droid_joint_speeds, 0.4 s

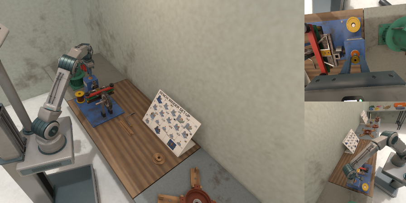R joints -45 40 27 73 -18 71 -127, 357 525 1074, 0 0 -100, -33 94 0, 24. Torso joints 558. Base. Camera 325 -853 2033, 30 67 -68, 94 -33 9

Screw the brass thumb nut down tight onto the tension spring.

[0.00, 0.01, 0.00, 0.01, 0.00, -0.02, 0.00, 1.00, 0.000, 0.000, 0.000, 0.000]
